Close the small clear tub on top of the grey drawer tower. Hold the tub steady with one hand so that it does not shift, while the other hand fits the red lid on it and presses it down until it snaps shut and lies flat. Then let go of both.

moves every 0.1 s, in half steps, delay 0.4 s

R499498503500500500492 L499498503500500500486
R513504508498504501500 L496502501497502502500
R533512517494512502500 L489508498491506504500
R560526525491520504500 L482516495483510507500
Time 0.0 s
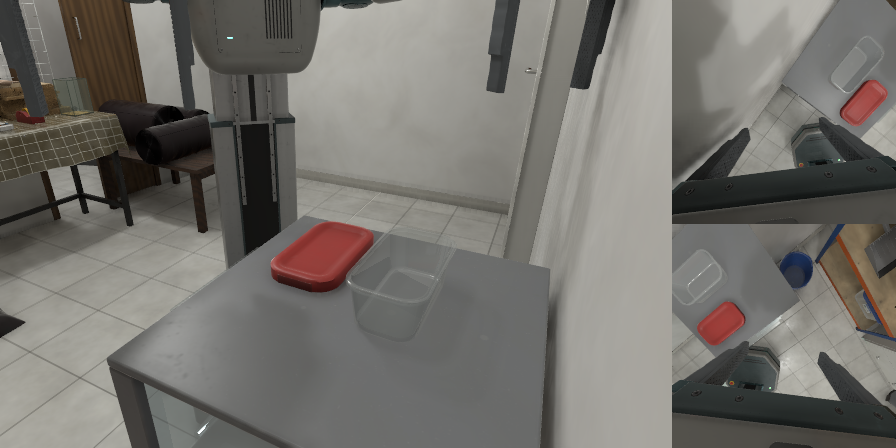C525 R439520360500600500405500467128e362462396 L562518396500600500405500467128e591461476

R582536534489528505500 L477522494478516510500
R597544539486532504500 L473528491474518512500
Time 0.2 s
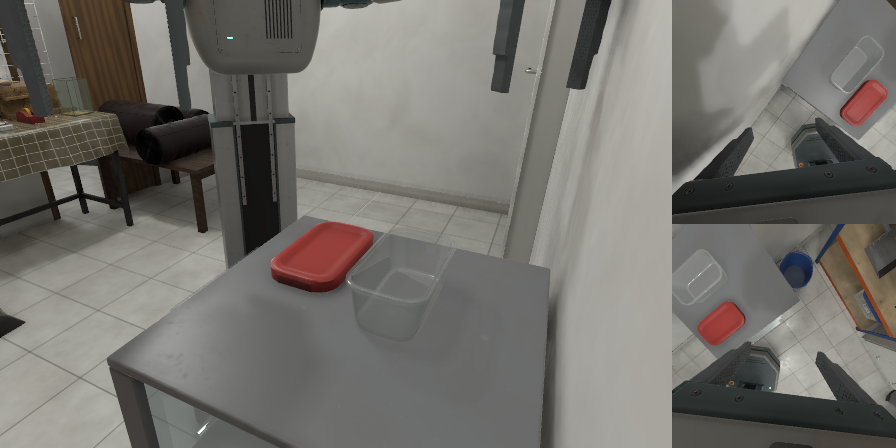C525 R439520360500600500405500468120e362462396 L562518396500600500405500468114e591461476

R601550541485534503500 L470532491472518511500
R600554542485534503500 L467534490472518511500
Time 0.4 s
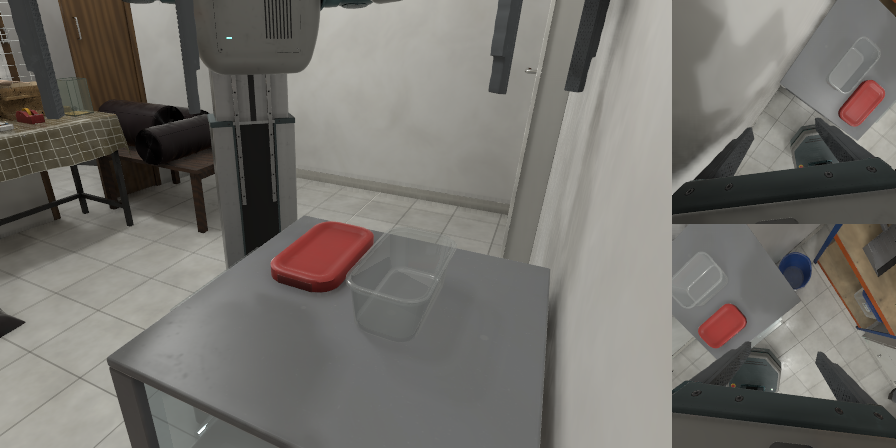C525 R443522362499600497404498473120e365463395 L560519395498600495405497470114e592462478

R597558542485532503500 L466538491471518510500
R593562540484532501500 L465538490471518510500
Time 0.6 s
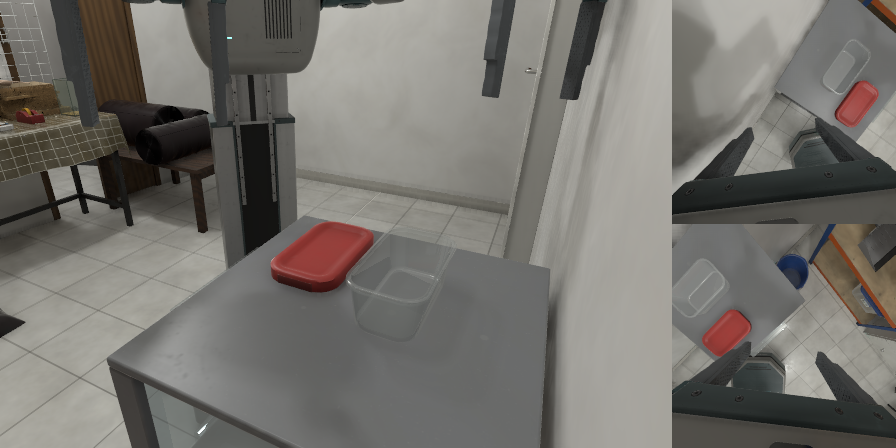C525 R452526365497600494402496483120e372464393 L558522395494599489403492476114e595465481

R592564538483534499500 L466540491469518508500
R588570536482536498500 L464540493469518508500
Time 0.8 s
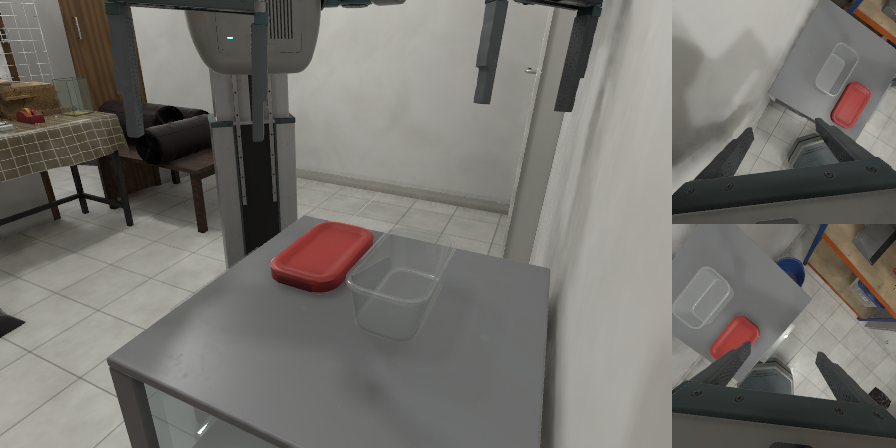C525 R461530368495599490400494493120e380466392 L556525394490598480403487482114e597468484

R582574534480536499500 L464542493468518506500
R575576530480536499500 L464542493468516506500
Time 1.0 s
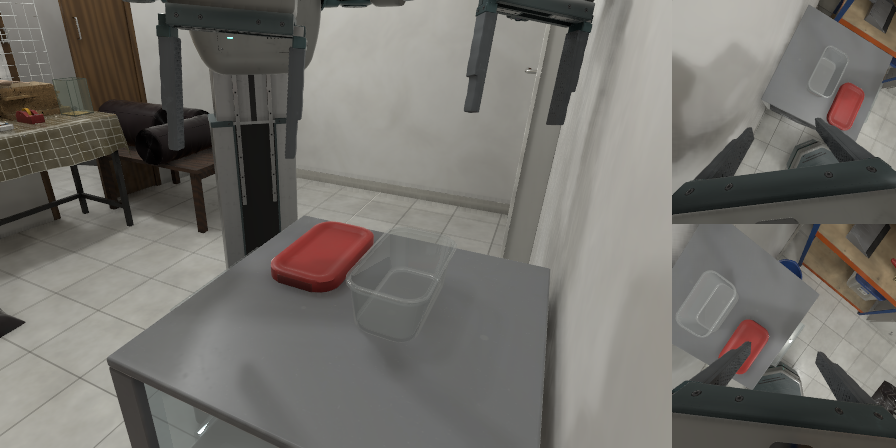C525 R469536372492599486400493503120e389468392 L553529393486595473402483489114e599472488

R565578527479536497500 L464544493468516506500e511542531
R549570520481532496500 L467538493472514504500e509538528
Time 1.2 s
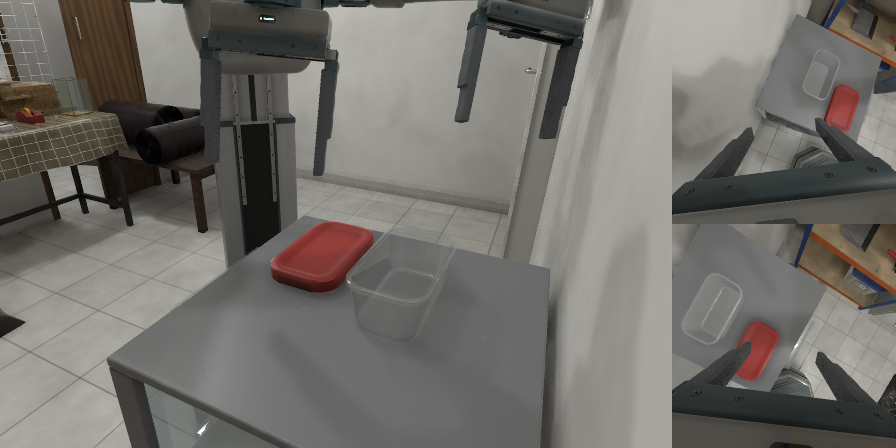C525 R477542375491598482401493515120e398471392 L550532392483592465402480496114e601476491

R530558514483526497500 L472530494476512504500
R514536507489518498500 L481518496485508503500
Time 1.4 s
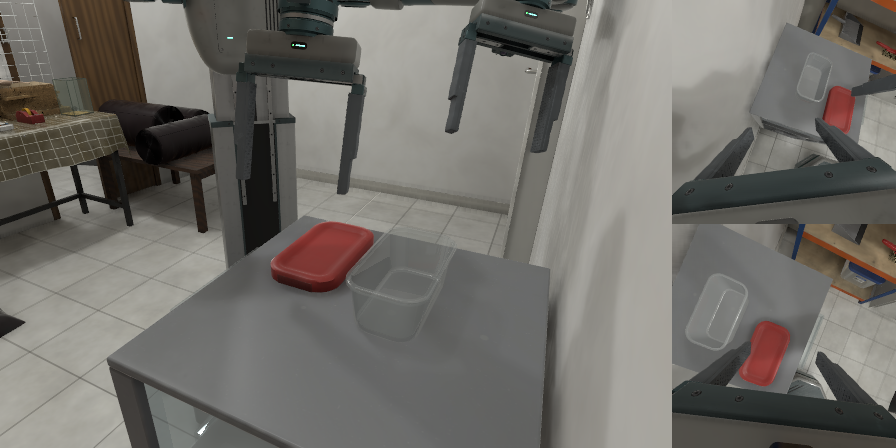C525 R483547377489597478403494523120e403473392 L548535391480589459402479501114e601478493

R503518505
hold
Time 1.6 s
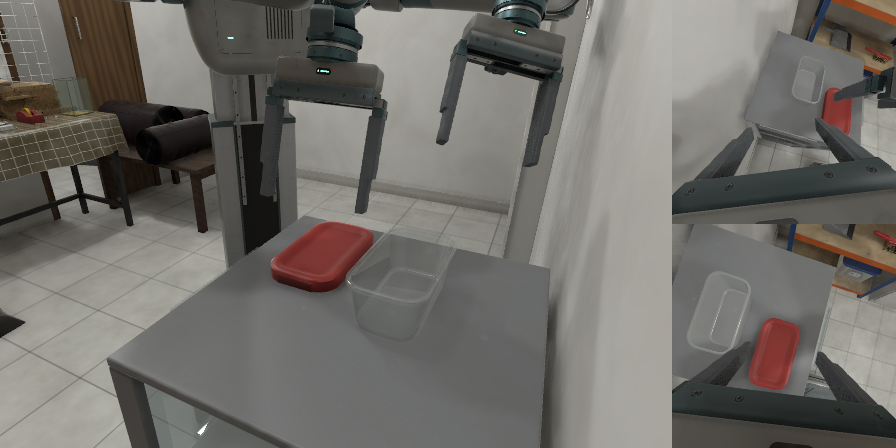C525 R489556379486595473407497536120e414479394 L545540390476584451403477509114e603484497

hold
R498498501 L497498502
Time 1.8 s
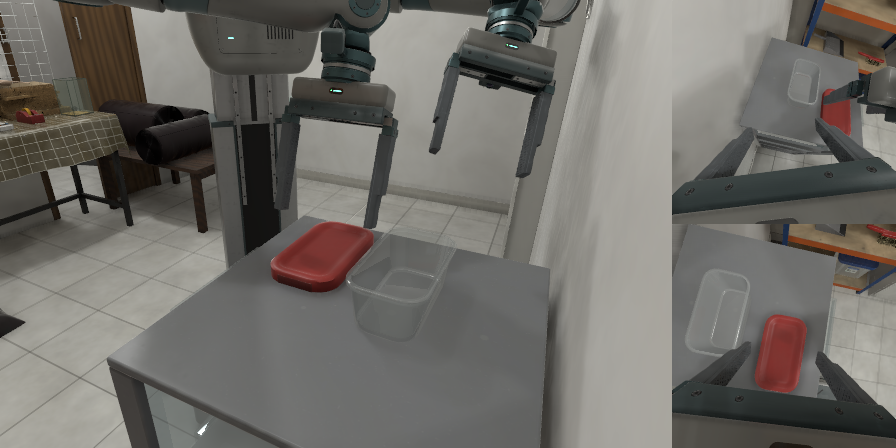C525 R491560380485594470409499542120e418482395 L543542390473581447404477513114e603486499

hold
hold
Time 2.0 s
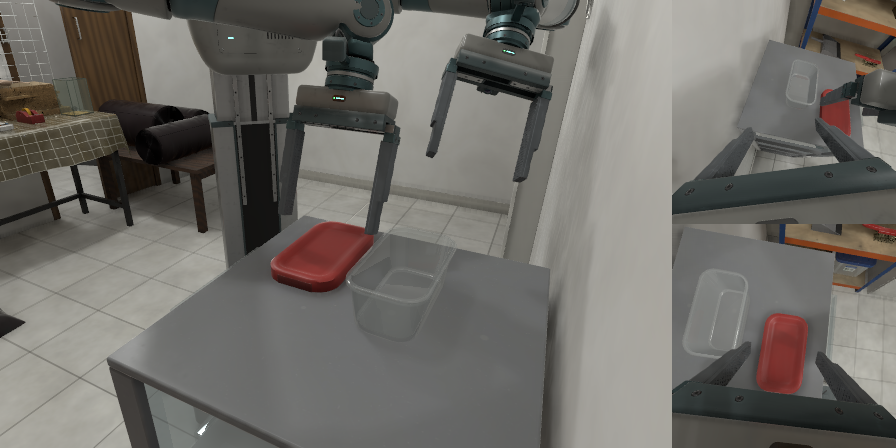C525 R492561380484594469410499544120e418482395 L542543389473580446404477514114e603486499

hold
L495496503
R494496502
L495496503
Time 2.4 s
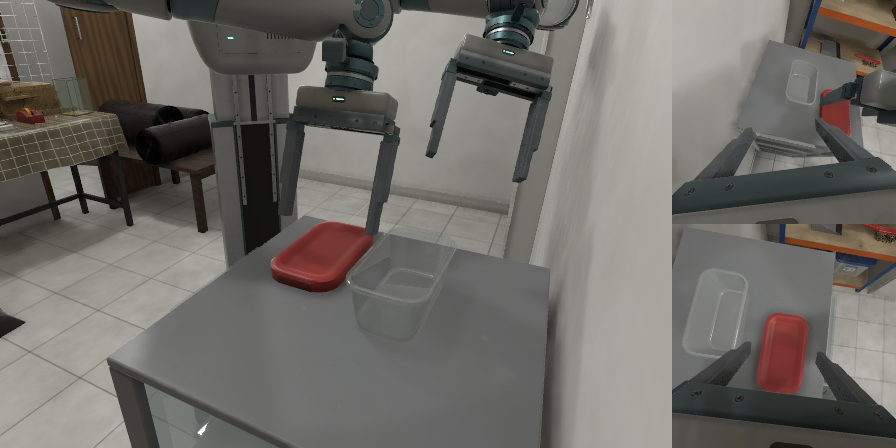C525 R492561380485594469410499544120e418482395 L542543389473580446404477514114e603487499

hold
R497498502
hold
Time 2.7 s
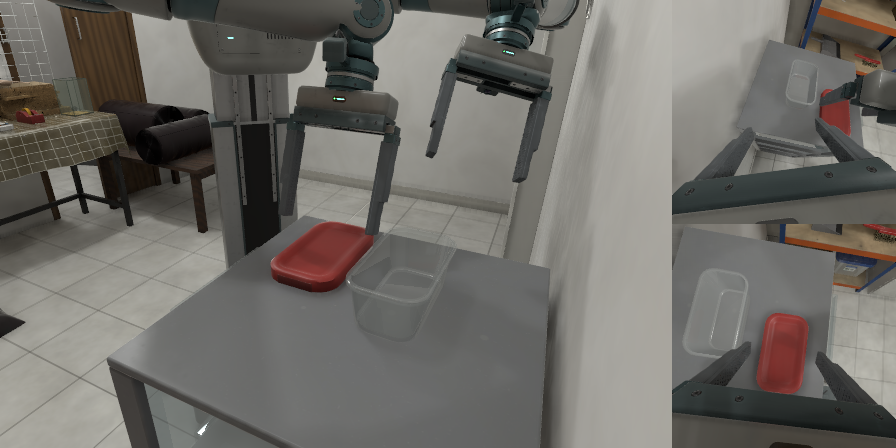C525 R492561380485594469410500544120e418482395 L542543390473580446404477514114e603486499

hold
R498522501499500498500
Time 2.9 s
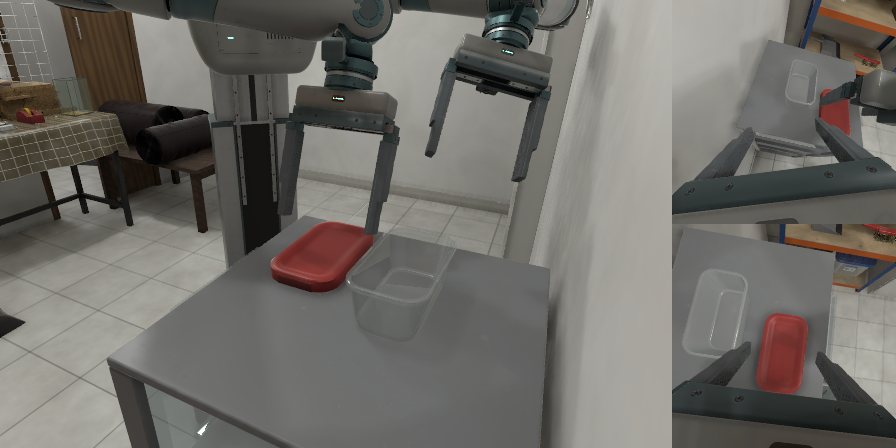C525 R491560380485594469410500544120e418482395 L542543390473580446404477514114e603486499

R498544501
R498556501
R498550501
R498536501
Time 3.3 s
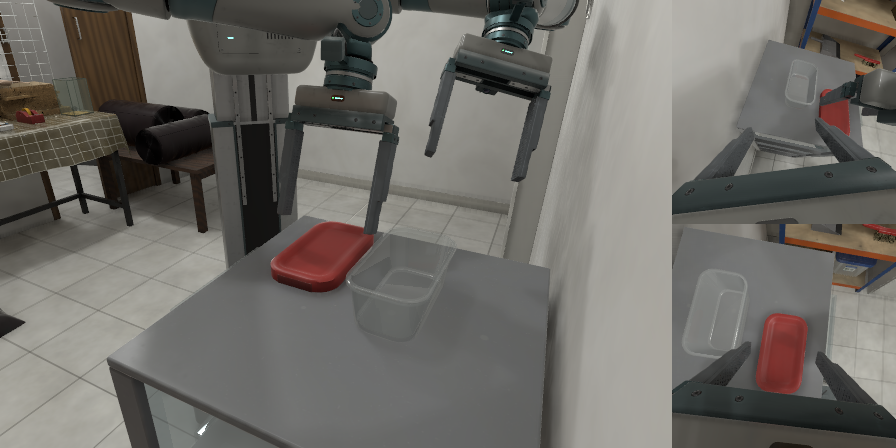C525 R491560380485594469410500544120e418482395 L542543390473580446404477514114e603486499

R498524501
hold
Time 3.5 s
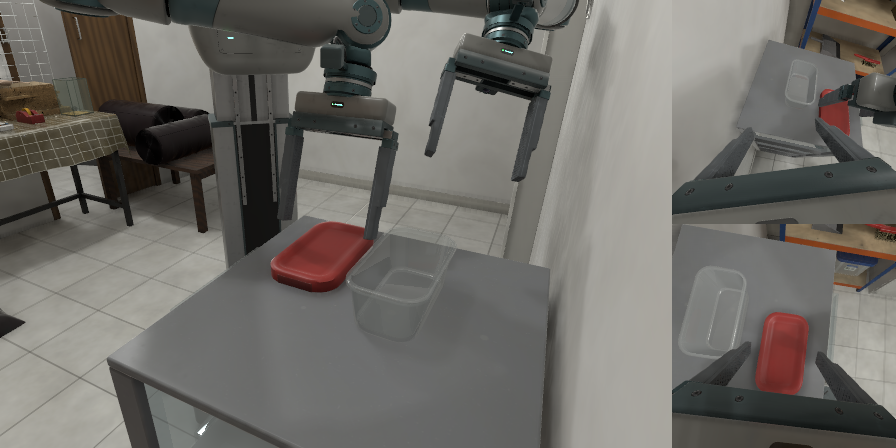C525 R491565380485594469410500544120e418486395 L542543390473580446404477514114e603486499

R497504502
hold
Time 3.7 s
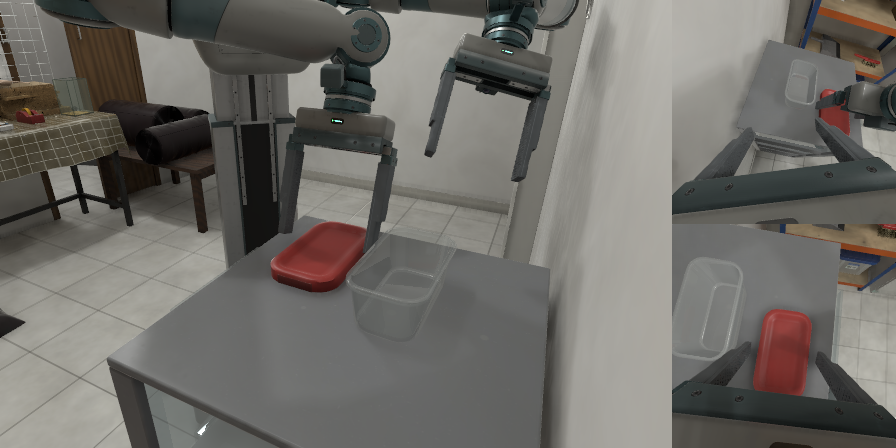C525 R491570380485594469410500544120e418488396 L542543390473580447404477514114e603486499

R497498502500500500460
R498498501500500500460
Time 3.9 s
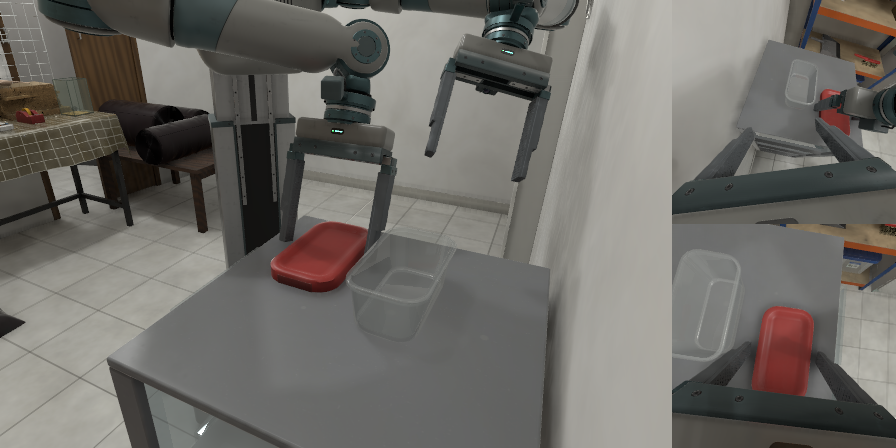C525 R492571380485594469410500544120e419489396 L542543390473580446404477514114e603486499

R498498501500500500460
R498498501500500500490
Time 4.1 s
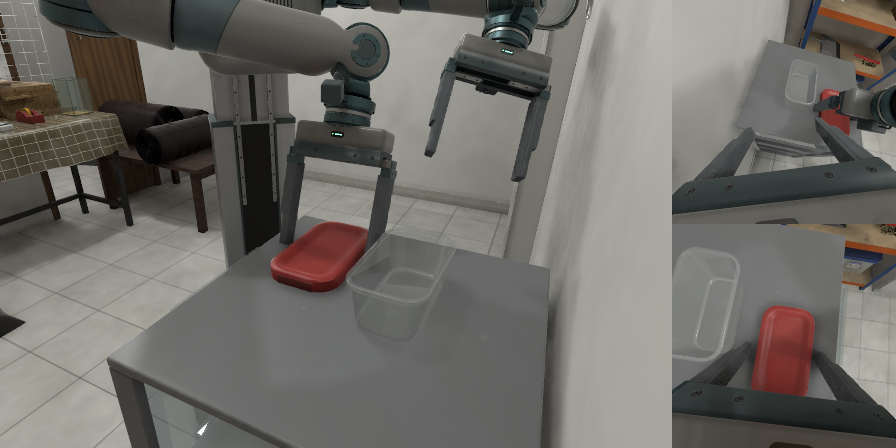C525 R492572380485594469410500544120e419489396 L542543390473580446404477514114e603486499

R497498502500500500490
R497498502499500498490
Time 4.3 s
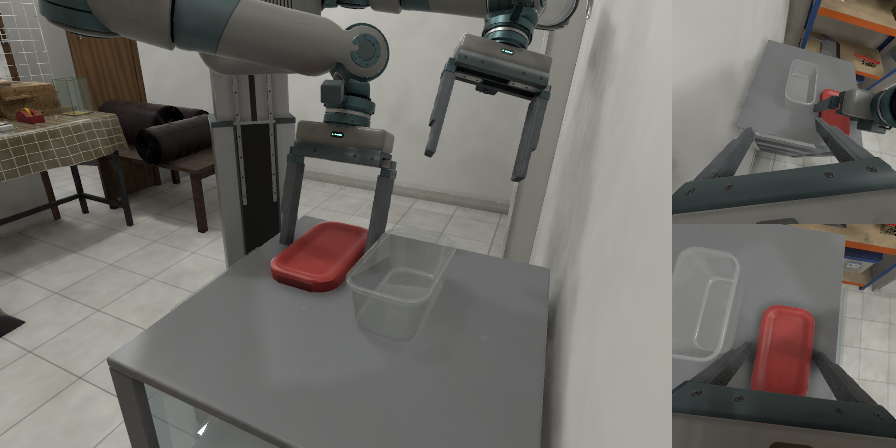C525 R491572380485594469410500544098e419489396 L542543390473580446404477514114e603486499

hold
hold
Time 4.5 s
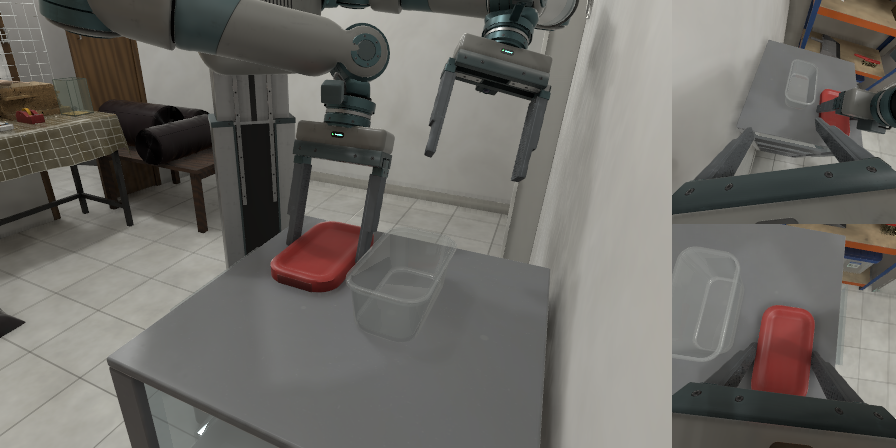C525 R492572380485594469410500544097e419489396 L542543390473580446404477514114e603486499

hold
hold
hold
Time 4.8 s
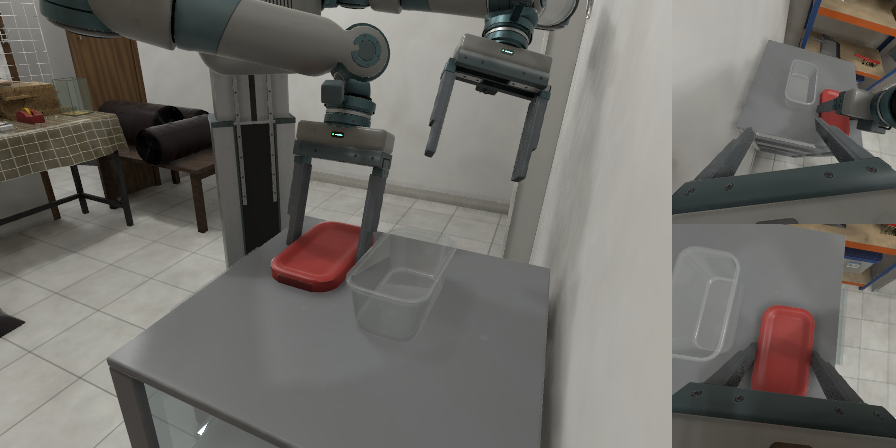C525 R492572380485594469410501544097e418489396 L542543390473580446404477514114e603486499

R497474499 L489510498490504499500
R501446497502500499500 L480524494479508502500
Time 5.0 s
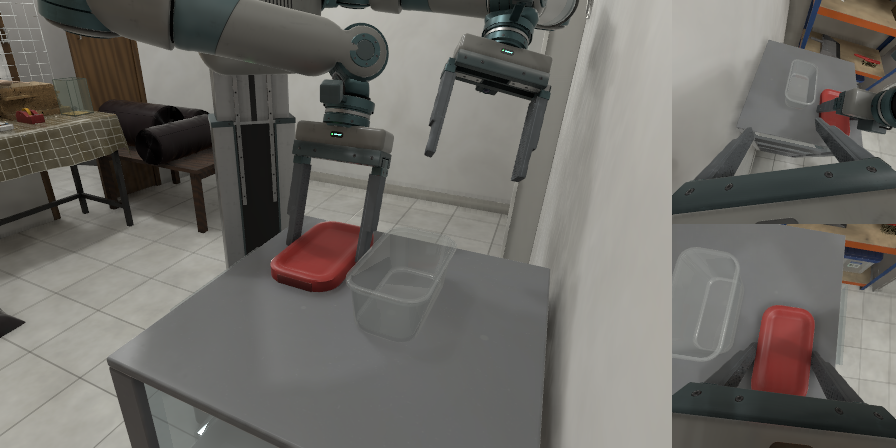C525 R491572380486594469410501544097e418489396 L542543390473580446404477514114e603486499

R506412491 L470542491468512502500
R513392484502500496500 L463550488461516502500
R525388469501500494500 L462554486457518500500
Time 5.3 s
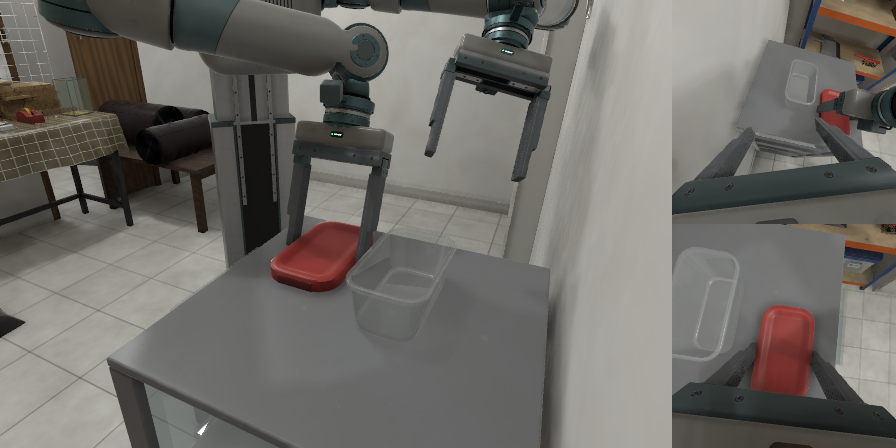C525 R491571380486594469410501544097e418488396 L542543389473579446404477515114e603487500

R537396454502500492500 L462554486455516501500
R551420435501500490500 L466552484452516500500
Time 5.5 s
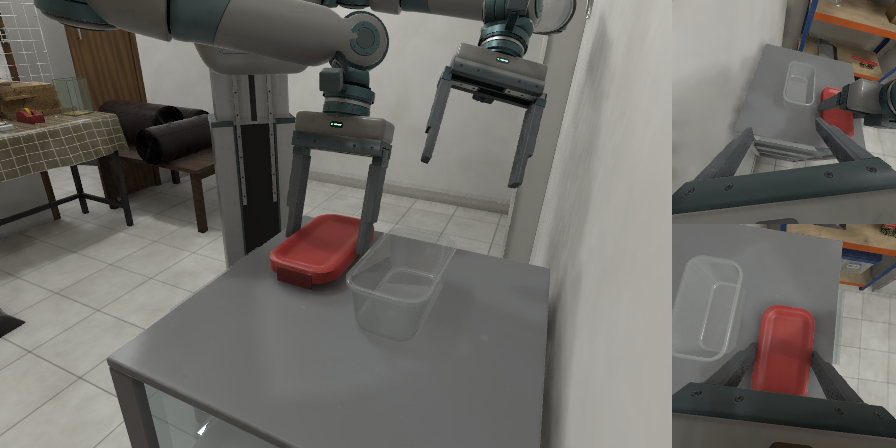C525 R492565379486594469410501544097e418484395 L540546388470574440405478520114e604491502

R563446421500500488500 L468550485452514500500
R569484412500500488500 L472544483451512499500
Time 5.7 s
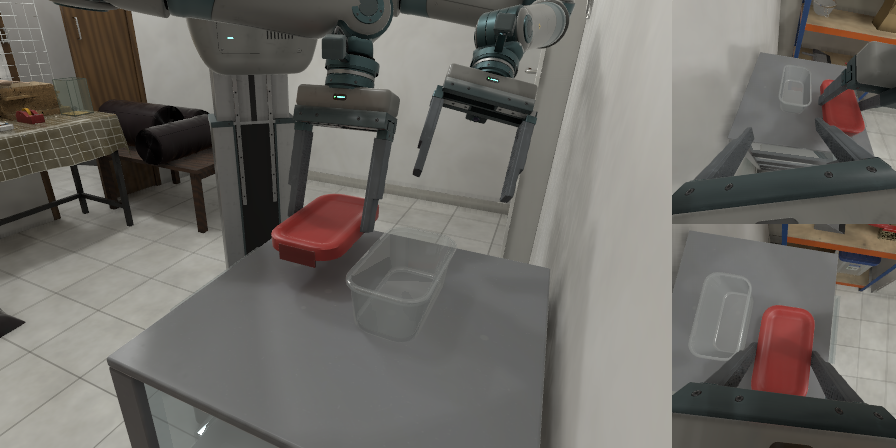C525 R494555377487594470410502544097e418479395 L537551387467566433406481528114e603497504

R571510411500500488500 L475540483454510499500
R559528426499498491500 L480532484460508497500
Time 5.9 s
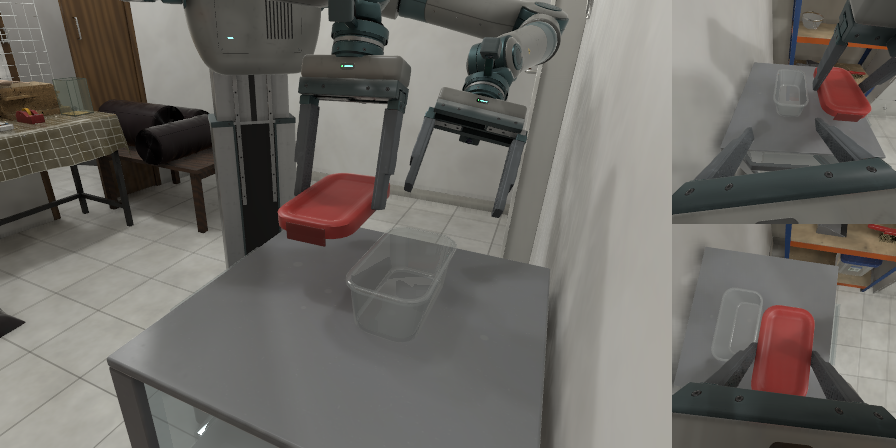C525 R497549374489595470410503544097e419476395 L534555386464559428407484533114e603500505

R542532444497498492500 L486522490470506498500
R522522469 L491512494480502499500
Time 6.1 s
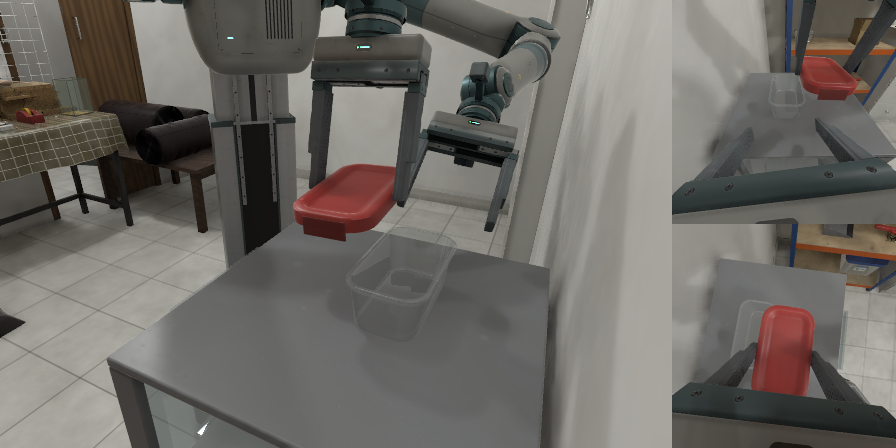C525 R504544364493595471410506544097e425474397 L531560384460546421409490540114e600512510

R507510486498500497500 L494504499490500499500
hold
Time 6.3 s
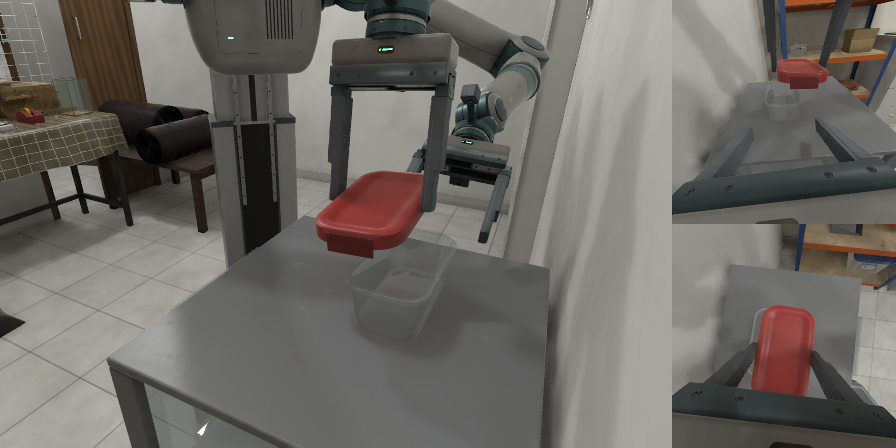C525 R510547357495596472411508544097e431476399 L530564382458536417410496544114e597521512

hold
L498498501
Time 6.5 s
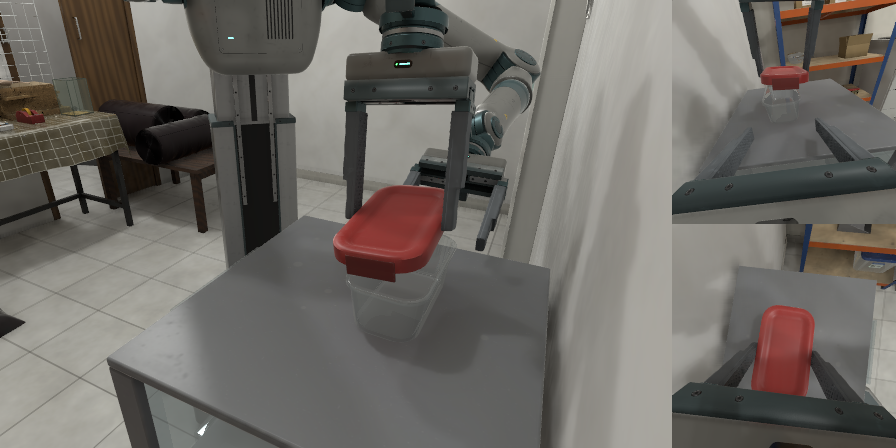C525 R513549353497596471411510544097e434478400 L529565381457530415411500545114e595526513

hold
hold
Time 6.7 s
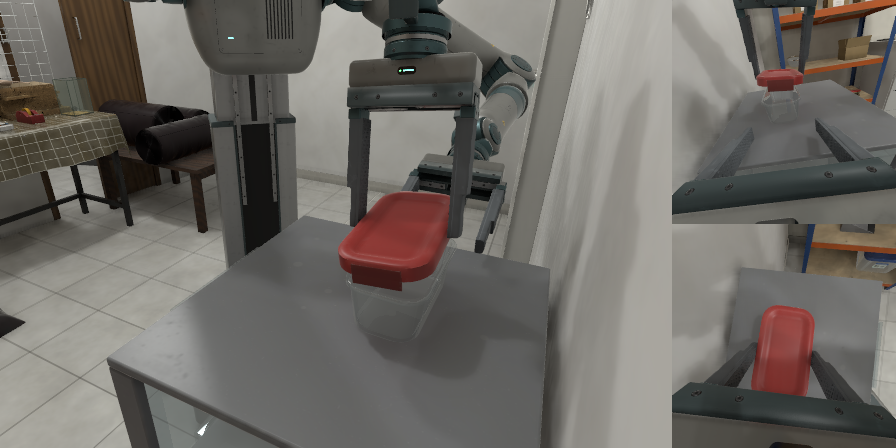C525 R513550353497596471411511544097e434478401 L529565381457529414411500545114e594528514

L482506469
L464514435
L451516410
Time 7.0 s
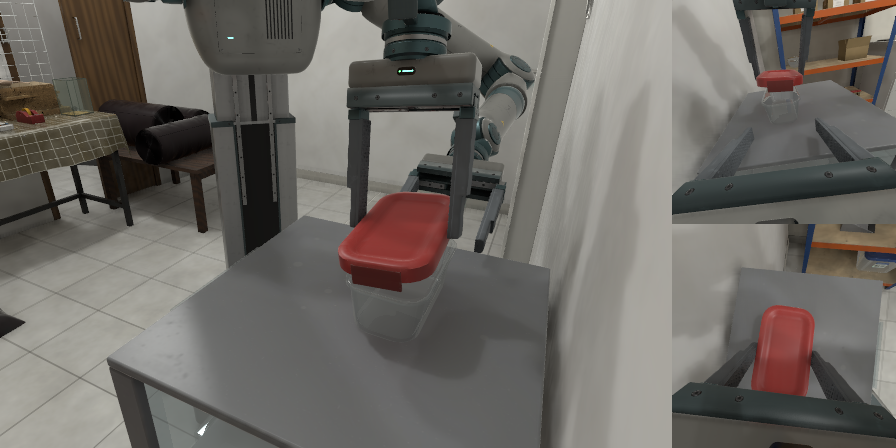C525 R514550353497596471411511544097e435478401 L529566381457529414411500545114e594528514

L449514407502500499500
L458508425
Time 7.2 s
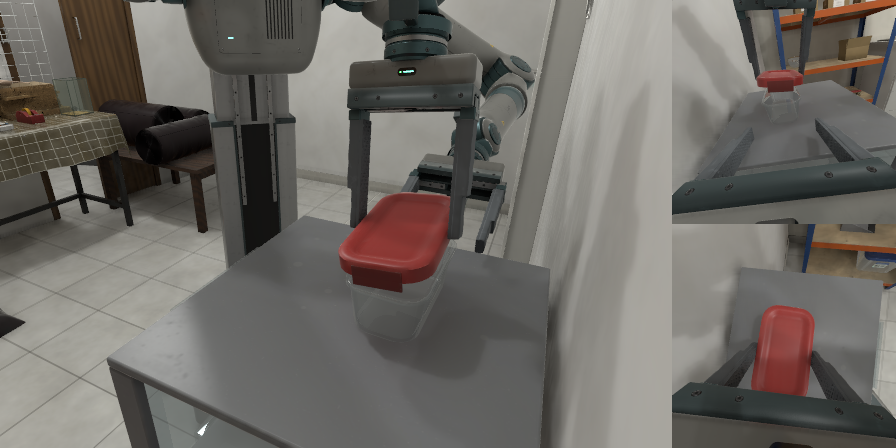C525 R514550353497596471411511544097e435478401 L529566380457529414411500545114e594528513

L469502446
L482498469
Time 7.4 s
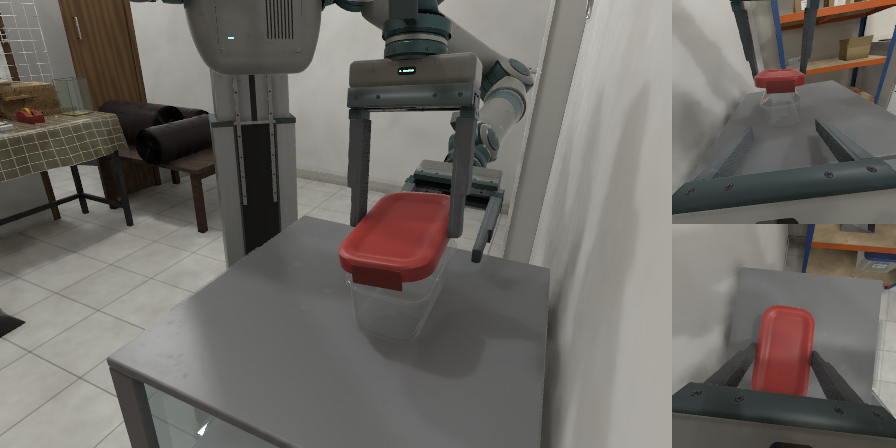C525 R513550353497596471411511544097e435478401 L524568373457528414411500545114e590530505

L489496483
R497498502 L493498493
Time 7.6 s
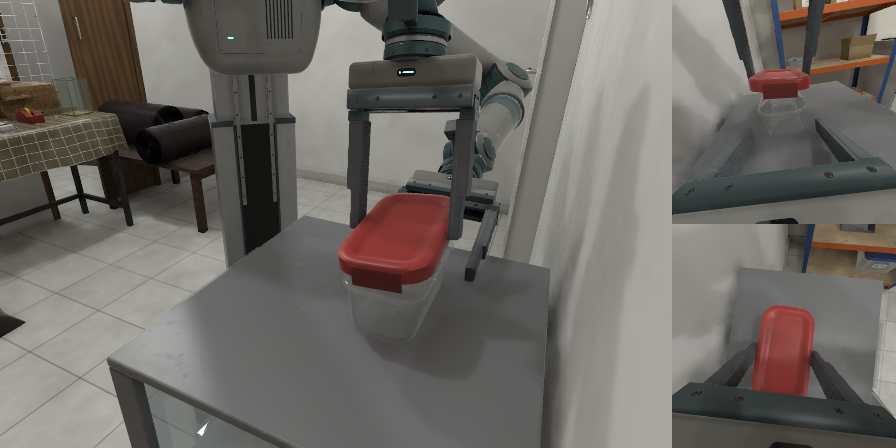C525 R513550353497596471411511544097e435478401 L520569365457529415411500545114e586530497

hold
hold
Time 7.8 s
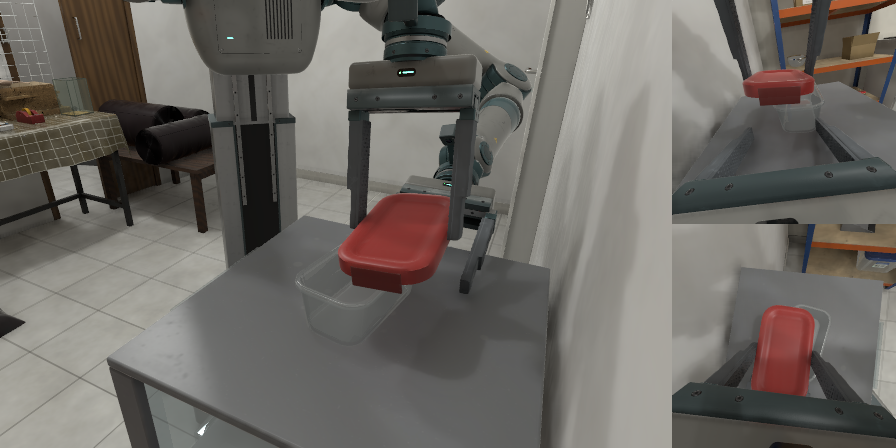C525 R513550353497596471411511544097e435478401 L519569361457529415411500545114e584530494

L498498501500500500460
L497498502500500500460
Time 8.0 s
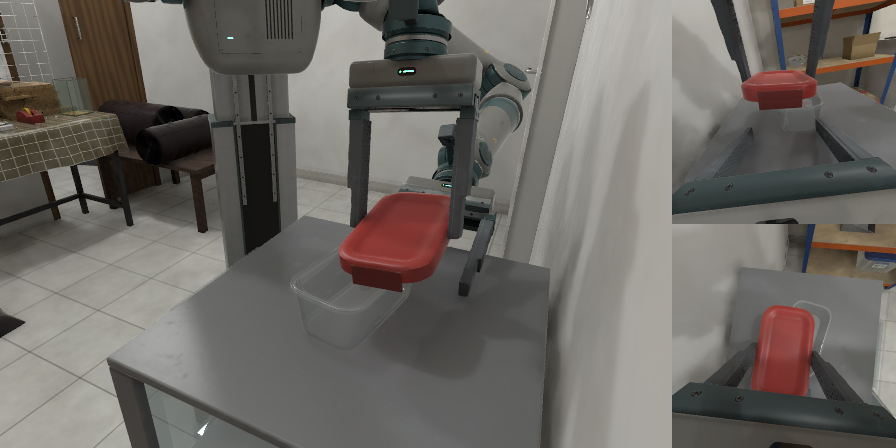C525 R514550353497596471411511544097e435478401 L518569360457529415411500545114e584530493

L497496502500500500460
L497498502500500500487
